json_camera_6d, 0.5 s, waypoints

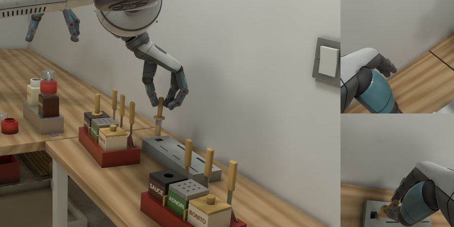R -25 -34 1387, -7 95 29, 99 4 11, 16, tips 30 43 154, 30 74 155, 6 85 154. L -370 -243 1606, -7 96 28, -90 7 -43, 119, tips 21 14 152, 30 -130 154, 6 -130 154. Base. Camera 516, 7 -96 -29
{"right": {"position": [-0.025, -0.034, 1.387], "rotation": [-0.094, -0.295, 0.951, 0.993, 0.036, 0.109], "gripper": 0.016, "thumb": [0.030, 0.043, 0.154], "index": [0.030, 0.074, 0.155], "middle": [0.006, 0.085, 0.154]}, "left": {"position": [-0.370, -0.243, 1.606], "rotation": [0.435, 0.284, -0.855, -0.898, 0.067, -0.434], "gripper": 0.119, "thumb": [0.021, 0.014, 0.152], "index": [0.030, -0.130, 0.154], "middle": [0.006, -0.130, 0.154]}, "base": [0.000, 0.000, 0.000]}

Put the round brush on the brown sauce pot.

{"right": {"position": [-0.009, -0.029, 1.177], "rotation": [-0.104, -0.290, 0.951, 0.993, 0.031, 0.118], "gripper": 0.001, "thumb": [0.030, 0.048, 0.152], "index": [0.030, 0.069, 0.154], "middle": [0.006, 0.085, 0.154]}, "left": {"position": [-0.370, -0.243, 1.605], "rotation": [0.435, 0.285, -0.854, -0.898, 0.067, -0.435], "gripper": 0.119, "thumb": [0.021, 0.014, 0.152], "index": [0.030, -0.130, 0.154], "middle": [0.006, -0.130, 0.154]}, "base": [0.000, 0.000, 0.000]}
